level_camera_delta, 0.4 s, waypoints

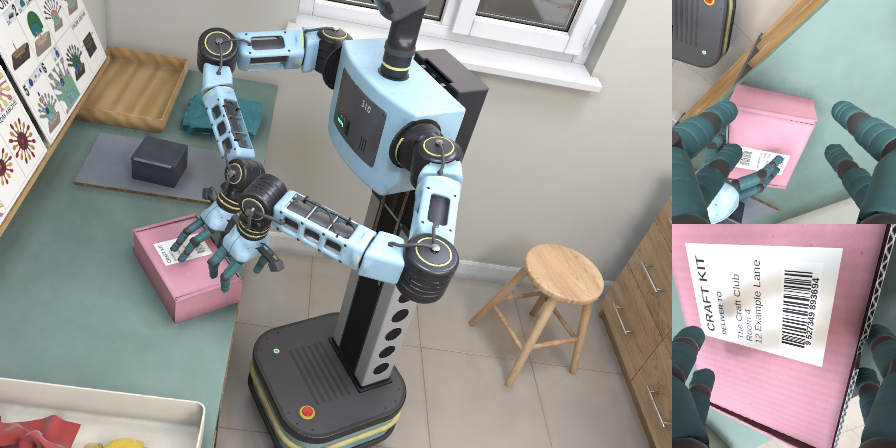R -121 1077 1108, -34 91 -24, 73 42 53, 112, tips 18 -64 131, 19 65 131, -19 64 131, -19 -64 131. L -32 938 926, -15 98 14, -69 0 -73, 66, tips 19 41 131, 19 -41 131, -19 -41 131, -19 41 131. Base. Camera 1960, 11 64 76, 98 -18 0

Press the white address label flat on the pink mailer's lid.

R484498484499505500499t500500500i500498501m500500500 L500500500500500500501t500500500i500500500m500500500r500501500 B500500500
